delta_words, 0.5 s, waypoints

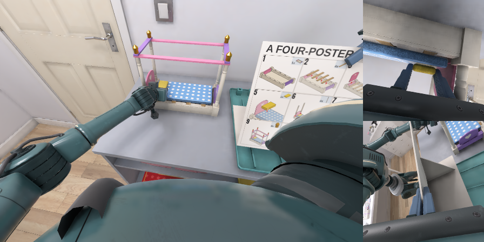R 411 166 341, -72 65 -25, 14 49 86, 3. L -101 414 549, 15 47 87, -99 -1 17, 47. Base. Head -27 49. Camera 494, 0 76 65, 100 0 0

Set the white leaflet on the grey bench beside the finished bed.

R up 1 near 1 tipaway 0 close 2 L left 1 up 2 near 4 tipaway 0 open 15 B500500500 E501500
